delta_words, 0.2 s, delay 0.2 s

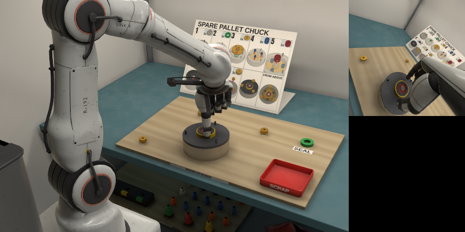R 62 675 1148, 0 100 0, 5 0 100, 47, tips 22 20 176, 22 114 178, 9 61 105, -14 57 93, -30 55 85. Base. Camera 776, -3 49 87, 100 6 0

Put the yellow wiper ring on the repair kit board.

R down 10 close 1t500501500i500500500m500500499r500500499l500500500 B500500500
